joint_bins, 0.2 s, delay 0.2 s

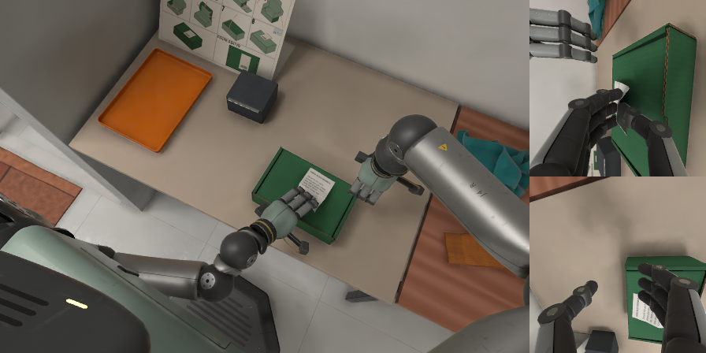R joints 103 32 -117 98 -64 -1 -27, 586 -180 150, 18 0 -98, -98 -3 -18, 58, tips 0 -39 145, 23 37 147, 0 37 146, -23 38 146. L joints -2 6 -66 116 60 -39 -14, 464 -75 120, 86 -25 -45, -46 5 -89, 0, tips 0 8 144, 23 -3 145, 0 -6 146, -23 -4 145. Torso joints 760. Base. Camera 186 -109 942, 32 17 -93, 53 -85 2

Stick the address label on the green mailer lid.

128 128 128 128 128 128 128 119 128 128 128 128 128 128 128 128 128 128 128 128 128 128 128 128 128 128 128 1 128 128 128 128 128 128 128 128 128 128 128 128 128 128 128 128
